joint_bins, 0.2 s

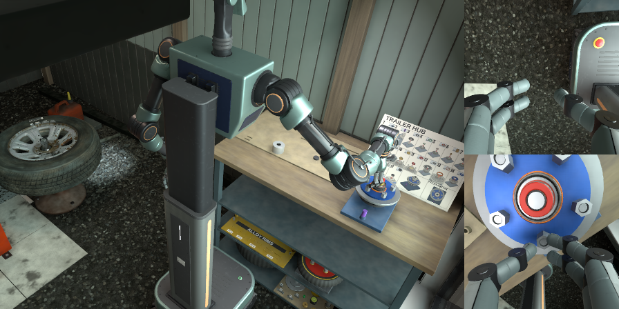R joints 0 54 92 54 -91 127, 417 -515 1001, 0 0 -100, -58 -81 0, 12, tips 0 -15 146, 12 14 147, -12 14 146. L joints -32 8 72 0 -41 89, 104 330 659, -2 12 -99, -8 -99 -12, 30, tips 0 24 145, 12 -23 147, -12 -23 147. Torso joints 886. Base. Camera -889 -731 2028, 64 45 -62, 61 -79 6

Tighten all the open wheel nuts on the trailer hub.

127 129 129 129 129 129 25 128 127 128 128 128 128 128 128 128 128 128 128 128 128 128 60 128 128 128 128 128 128 128 128 128 128 128 128 128
